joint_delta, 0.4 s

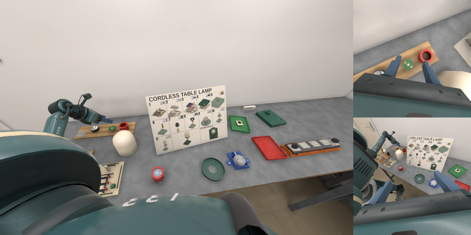R joints -23 69 59 134 -45 76 -34, 288 -244 396, 28 84 -47, 96 -29 6, 110. L joints -8 41 44 90 -118 81 -38, 392 597 103, 61 -8 -78, -12 -99 1, 57. Torso joints 382. Base. Head 24 42. Camera 106 34 557, 68 30 -67, 41 -91 0

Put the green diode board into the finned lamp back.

R500500500500500500500500 L497483486466491459471500 B500500500
